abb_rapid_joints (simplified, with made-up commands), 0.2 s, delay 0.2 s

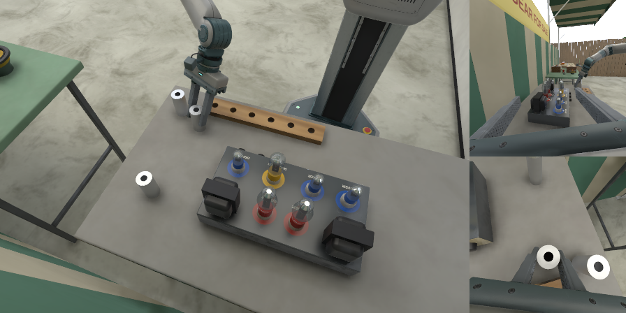R joints 91 64 -111 116 -125 66 -100, 609 -400 50, 40 -12 -91, -29 -96 0, 43. L joints 32 40 4 82 117 -83 125, 660 339 254, 32 -94 -7, -94 -33 11, 128. Torso joints 648. Base. Camera 1045 -39 701, -47 -25 -85, -44 90 -2
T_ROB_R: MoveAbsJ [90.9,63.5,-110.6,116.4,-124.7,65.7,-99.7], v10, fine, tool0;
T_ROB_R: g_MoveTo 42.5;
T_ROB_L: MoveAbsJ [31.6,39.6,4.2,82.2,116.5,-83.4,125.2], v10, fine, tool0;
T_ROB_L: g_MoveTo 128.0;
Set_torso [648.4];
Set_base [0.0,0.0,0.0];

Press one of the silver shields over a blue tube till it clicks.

T_ROB_R: MoveAbsJ [92.1,63.8,-111.1,117.1,-124.4,65.9,-99.4], v30, fine, tool0;
T_ROB_R: g_MoveTo 31.2;
